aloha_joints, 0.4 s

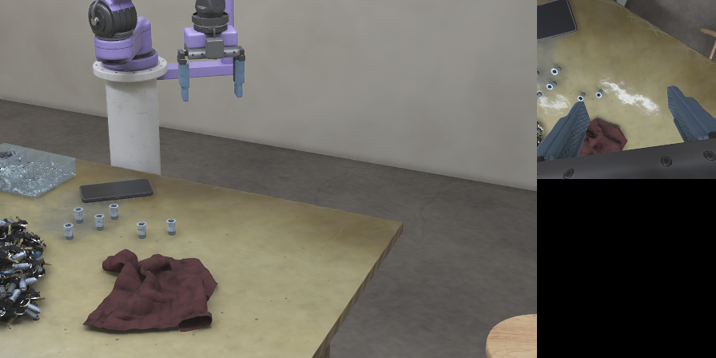R joints 19 -56 7 129 0 45 37, 341 120 1017, 0 0 -100, 0 100 0, 94. Camera 1960 -191 1568, -88 23 -41, 25 97 1
[0.326, -0.977, 0.119, 2.244, 0.000, 0.778, 0.651, 1.00]

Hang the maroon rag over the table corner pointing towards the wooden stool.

[0.356, -0.958, 0.150, 2.238, 0.000, 0.753, 0.585, 0.89]
